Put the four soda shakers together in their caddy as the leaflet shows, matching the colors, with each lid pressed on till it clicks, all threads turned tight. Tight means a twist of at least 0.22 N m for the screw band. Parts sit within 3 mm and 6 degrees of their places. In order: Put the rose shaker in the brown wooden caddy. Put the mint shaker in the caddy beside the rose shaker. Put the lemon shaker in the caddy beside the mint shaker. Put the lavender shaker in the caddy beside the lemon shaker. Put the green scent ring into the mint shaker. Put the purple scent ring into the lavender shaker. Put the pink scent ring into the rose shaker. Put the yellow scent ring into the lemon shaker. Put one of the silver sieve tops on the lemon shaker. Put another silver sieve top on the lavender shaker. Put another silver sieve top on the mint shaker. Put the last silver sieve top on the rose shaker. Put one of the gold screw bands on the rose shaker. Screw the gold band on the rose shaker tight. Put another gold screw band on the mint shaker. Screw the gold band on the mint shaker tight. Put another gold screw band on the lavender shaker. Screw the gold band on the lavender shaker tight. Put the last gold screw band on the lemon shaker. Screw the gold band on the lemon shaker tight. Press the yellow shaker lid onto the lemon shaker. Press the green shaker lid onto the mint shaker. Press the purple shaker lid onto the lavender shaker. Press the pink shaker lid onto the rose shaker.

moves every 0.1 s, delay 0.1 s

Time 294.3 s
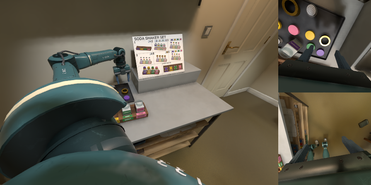C540 R632559256500600500559500419110e613515184 L470600406501600499592499540070e430540343 E554540

L493503541501496501500
L495502530502496501500
L497501516
hold
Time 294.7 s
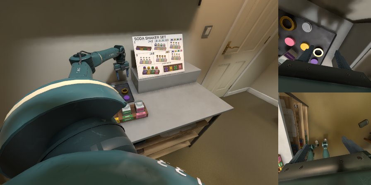C540 R632560256500600500559500419110e612515184 L468601419501600500590500544070e441542349 E554540

L500500501
L500500501500500500500
hold
L500500500
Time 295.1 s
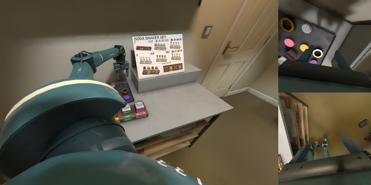C540 R632560256500600500559500419110e612515184 L468601419501600500590500544070e441542349 E554540

hold
B494502500
B483506500
B471512500
B461516500
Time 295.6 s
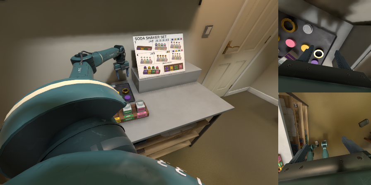C540 R632560256500600500559500419110e610515183 L468601419500600500590500544070e438542349 E554540

B453519500
B447521500
B444523500
B442523500
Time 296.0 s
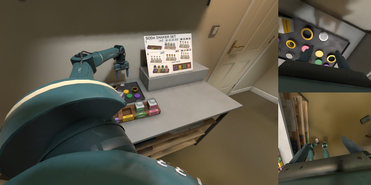C540 R632560256500600500559500419110e609515183 L468601419500600500590500544070e437542349 E554540

B444523500
B448521500
B454519500
B462515500
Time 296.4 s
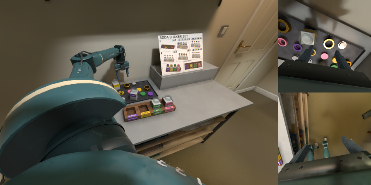C540 R632559256500600500559500419110e610515183 L468601419501600500590499544070e439542349 E554540

B472511500
B482507500
hold
hold
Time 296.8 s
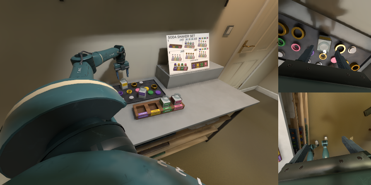C540 R632559256500600500559500419110e613515184 L468601419501600500590499544070e441542350 E554540

hold
hold
hold
hold
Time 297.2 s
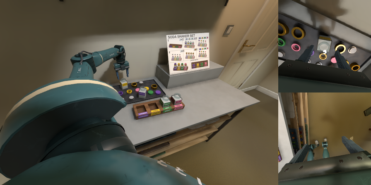C540 R632559256500600500559500419110e613515184 L468601419500600500590500544070e441542349 E554540

hold
L500511499500498500500
L500522499500497500500
L500525500500497500500
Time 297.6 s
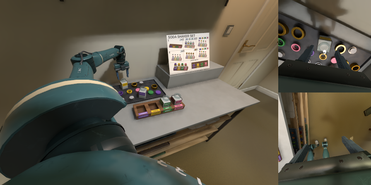C540 R632560256500600500559500419110e613515184 L468604419500600500589500546070e441543350 E554540

L501523500
L500519500
L500514500
L500507500
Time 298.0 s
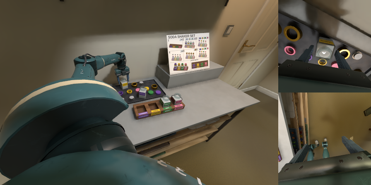C540 R632560256500600500559500419110e612515184 L468614419500600500588500548070e442545350 E554540

L500502500
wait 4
L501500500
hold
hold
hold
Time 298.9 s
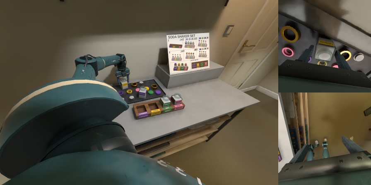C540 R632560256500600500559500419110e612515184 L468615419500600500588500548070e443545350 E554540

L500500500500500501472
hold
hold
hold
hold
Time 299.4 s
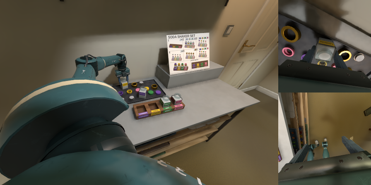C540 R632560256500600500559500419110e612515184 L468615419500600500588500548056e443545350 E554540

hold
L500495500500500499490
L500486500500500499490
L505475495500500500490
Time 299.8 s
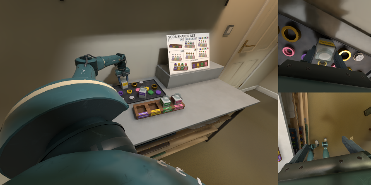C540 R632559256500600500559500419110e613515184 L468612419500600500588500548055e442545350 E554540

L513467487
L520466479499501500500
L526469473499503500500
L530474469500505500500
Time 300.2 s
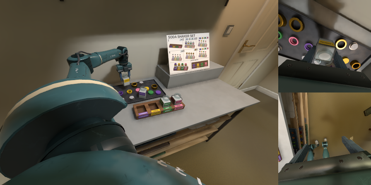C540 R632559256500600500559500419110e613515184 L476598411500600500589500546055e437541347 E554540

L532478467500505500500
L533482466499504500500
L534485466499504500500
L536488465499505500500
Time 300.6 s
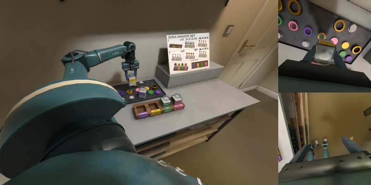C540 R632559256500600500559500419110e613515184 L491590396499600500592500540055e435540346 E554540

L535492465499505500500
L535495464499504500500
L535498464499504500500
L535500465500505500500
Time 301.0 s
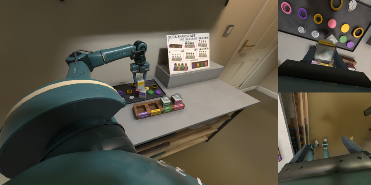C540 R632560256500600500559500419110e613515184 L506588380499600500594501533055e439541349 E554540

L535502464500505500500e517500508
L533507466500504500500e519500508
L529514471499504499500e519502507
L521520479499503500500
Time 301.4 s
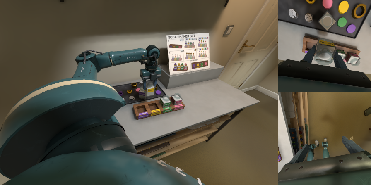C540 R632560256500600500559500419110e612515184 L521592365499600500596501527055e448542352 E554540

L510522489
L503518496
L501508499
hold
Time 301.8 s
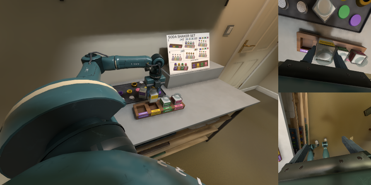C540 R632559256500600500559500419110e613515184 L523599362499600499597501526055e450543353 E554540

hold
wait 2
L502502491501501499500
L504506482
L504509482
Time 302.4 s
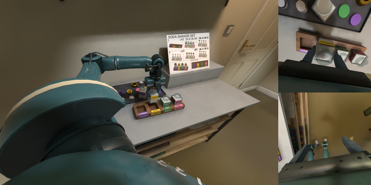C540 R632559256500600500559500419110e612515184 L524600360500600500597500525055e450544352 E554540

L503510487
L501511493
L500511498500500499500
L500512500
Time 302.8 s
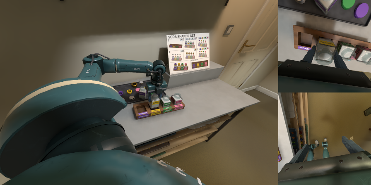C540 R632559256500600500559500419110e612515184 L525605355500600500597499525055e450545353 E554540

L500512500
L500511500
L500510500
L500507500
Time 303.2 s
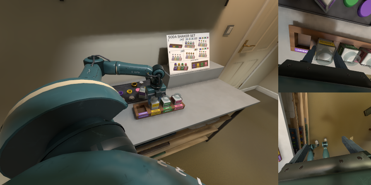C540 R632559256500600500559500419110e612515184 L525611355501600500597499525055e451546353 E554540

L500505500
hold
L500500500
hold
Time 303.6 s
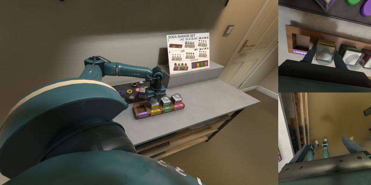C540 R632559256500600500559500419110e612515184 L525613355501600500597499525055e451547353 E554540

hold
L500500500501500500512
hold
hold
hold
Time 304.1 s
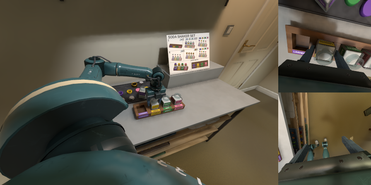C540 R632559256500600500559500419110e612515184 L525613355501600501597499525067e451547353 E554540

hold
hold
L500490500
L500478501
L498468503
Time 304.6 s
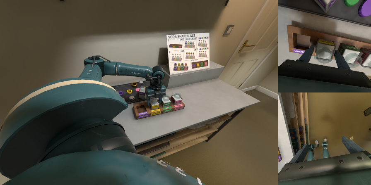C540 R632559256500600500559500419110e612515184 L525608355501600501597499525067e450546353 E554540

L496466508499497500503
L490476521499484500500
L484489533499471501500
L481499538499466501500
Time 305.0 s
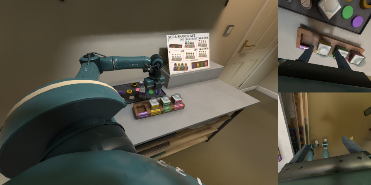C540 R632559256500600500559500419110e612515184 L521597364500600500588499547070e447543352 E554540

L480504539500466500500
L480506540500466500500
L480507539500466501500
L483507533500465501500
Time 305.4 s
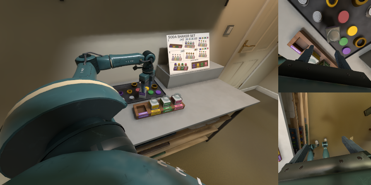C540 R632559256500600500559500419110e613515184 L512600382500600500552501585070e444543351 E554540

L488505525500468500500
L494502514500481500500
L498501504500494500500
hold
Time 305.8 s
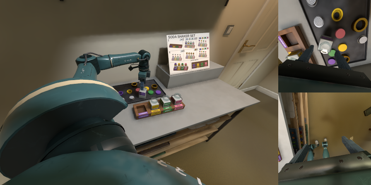C540 R632559256500600500559500419110e612515184 L509601389500600499523501597070e445544351 E554540

hold
hold
hold
L499510502501501500500
L499521503501502500500e500501500
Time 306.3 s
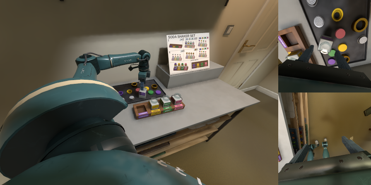C540 R632559256500600500559500419110e612515184 L509603389500600500524500597070e444544351 E554540

L500525502501502500500e502500501
L501522501e503502501
L500518500
L499514500
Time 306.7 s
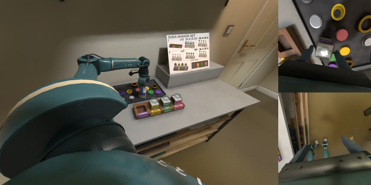C540 R632559256500600500559500419110e612515184 L508613389500600500526500597070e445545351 E554540

L500507500
L500502500
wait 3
L500500500500500500472
hold
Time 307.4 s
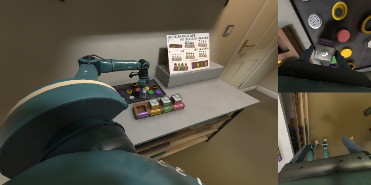C540 R632560256500600500559500419110e612515184 L508615389500600501526499597070e446545351 E554540

hold
hold
hold
hold
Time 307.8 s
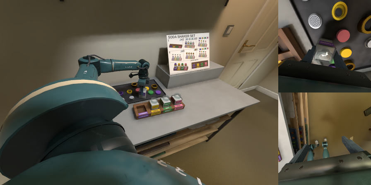C540 R632560256500600500559500419110e612515184 L508615389500600501526499597055e446545351 E554540

L500499500500501500490
L500491500500501500490
L500482498500499500490
L497474488500497500500
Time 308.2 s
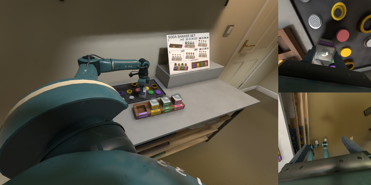C540 R632559256500600500559500419110e612515184 L508611389500600500526500597055e445545351 E554540

L494471477500494500500
L491478466500490500500
L489487458499486500500
L488492454499485500500
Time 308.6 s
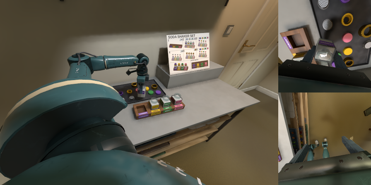C540 R632559256500600500559500419110e612515184 L505602375500600501512499599055e435541347 E554540

L488494453499485500500
L488495454499485500500
L489496456499484500500
L491497463499484500500
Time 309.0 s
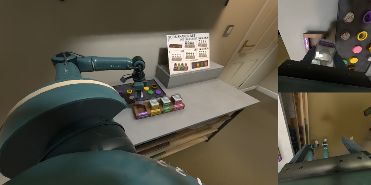C540 R632559256500600500559500419110e613515184 L499600355500600501488499599055e426539341 E554540

L493498474499486500500
L496499487499491500500
L499499496
hold
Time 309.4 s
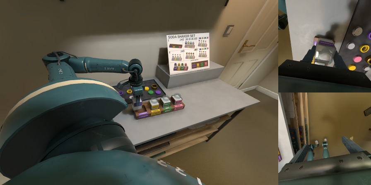C540 R632559256500600500559500419110e612515184 L497599348500600500475500597055e423538339 E554540

hold
L510503502
L519506504
L518509504
L512509504
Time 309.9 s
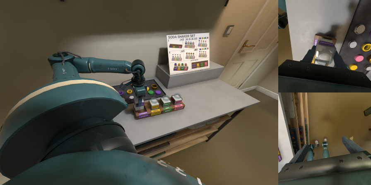C540 R632560256500600500559500419110e612515184 L502601349500600500475500597055e429540343 E554540

L506510502
L502510500
L500511500
L499512500
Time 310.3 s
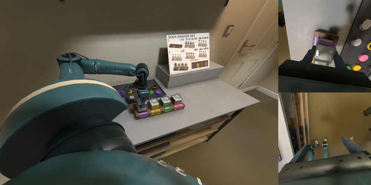C540 R632559256500600500559500419110e612515184 L505606350500600500475500597055e431541344 E554540

L500512500
L500510500
L500507500
L500505500
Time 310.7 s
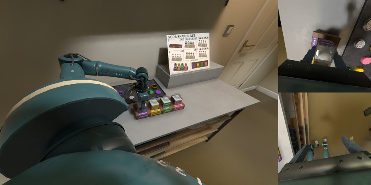C540 R632559256500600500559500419110e612515184 L505612350500600500475500597055e431541345 E554540

hold
L500500500
hold
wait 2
L500500500500500500512
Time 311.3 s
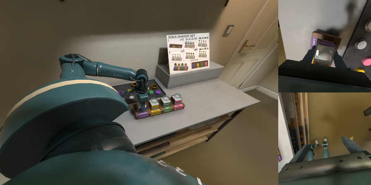C540 R632560256500600500559500419110e612515184 L505613350500600500475500597055e432542345 E554540

hold
hold
hold
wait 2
L500489500
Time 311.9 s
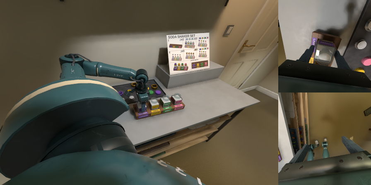C540 R632560256500600500559500419110e612515184 L505613350500600500475500597067e432542345 E554540

L500478500
L496469501
L490466504500501500491
L476476511500506500500
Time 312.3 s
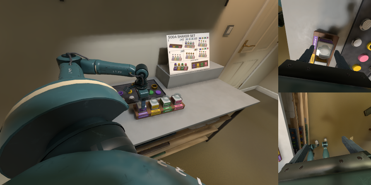C540 R632560256500600500559500419110e612515184 L503602350500600500475500597067e428539343 E554540

L462490517500511500500e470493478
L454502520500513500500
L453508520500513500500
L452511520500513500500
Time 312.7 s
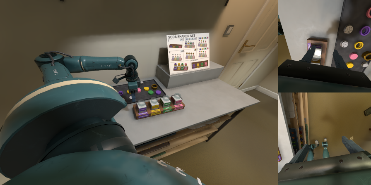C540 R632559256500600500559500419110e613515184 L487599358500600500491500600058e415536331 E554540

L453512520500513500500
L453513521500513500500
L452514521500514500500e487497481
L452514521501514500500e489498483
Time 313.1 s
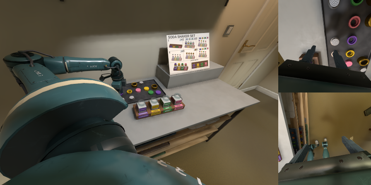C540 R632560256500600500559500419110e613515184 L465604367500600499511501599058e407533321 E554540

L454513521501513500500e492498487
L453514520501513501500e496499493
L453514520501513501500e497501495
L454514520501512500500e499503499
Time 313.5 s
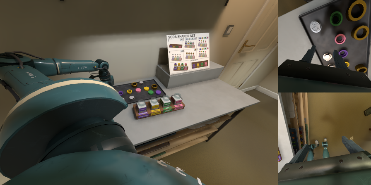C540 R632559256500600500559500419110e612515184 L444610376500600500531500595058e405532317 E554540

L456514519500511500500e500505501
L465515515
L477514511501502501500
L489508505
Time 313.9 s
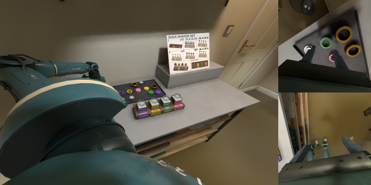C540 R632559256500600500559500419110e613515184 L427616383500600499542501591058e405534318 E554540

hold
L500500500
hold
L500501500
L502506500
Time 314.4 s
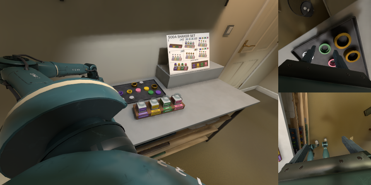C540 R632559256500600500559500419110e612515184 L426618384499600500543500590058e405534318 E554540

L503511501
L502512501500500499500
L501511500
L501506500
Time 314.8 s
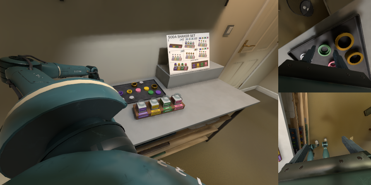C540 R632559256500600500559500419110e613515184 L426623384500600500543500590058e407535320 E554540

hold
hold
L500500500500500500472
hold
hold
